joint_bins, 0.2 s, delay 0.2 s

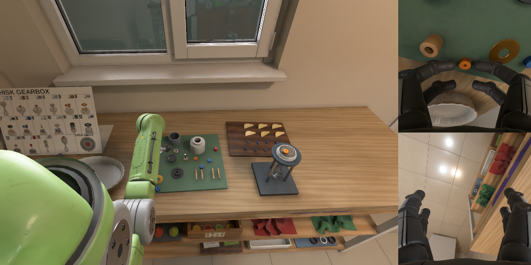R joints 30 1 96 21 108 161 28, 473 -425 185, 0 0 -100, 64 77 0, 126, tips 18 -74 147, 18 74 147, -18 74 147, -18 -74 147. L joints 30 -22 86 35 34 -132 66, 389 443 15, -20 16 -97, -63 -77 0, 26, tips 19 21 130, 18 -21 131, -18 -21 130, -18 21 130. Torso joints 696. Base. Head 28 46. Camera 104 38 705, 61 33 -72, 47 -88 0

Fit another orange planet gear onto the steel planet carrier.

128 128 128 128 128 128 128 255 128 128 128 128 128 128 128 128 128 128 128 128 128 128 128 128 128 128 128 40 128 124 128 128 131 128 128 130 128 128 126 128 128 128 128 128 128 128
